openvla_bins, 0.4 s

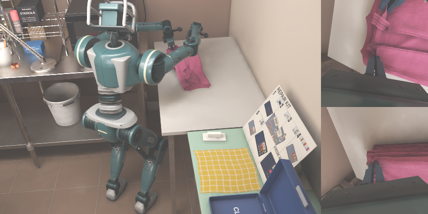R 208 -434 2344, -11 38 92, 18 92 -36, 7. L 80 -413 2331, 19 52 83, 17 81 -55, 4. Base. Camera 1973, -5 -79 -61

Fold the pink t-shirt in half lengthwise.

129 128 128 128 126 129 15 128 129 129 138 123 131 0 128 128 128
